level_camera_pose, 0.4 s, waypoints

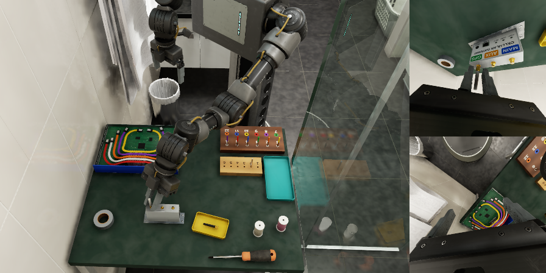R -133 842 987, 0 100 0, 75 0 -66, 110. L -171 986 539, -36 84 -41, 75 0 -66, 20. Camera 1077, 0 77 63, 100 0 0
R467710497500600500575500434110 L457747385464584459575500434020

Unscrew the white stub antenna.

L457747385447584485527500404020
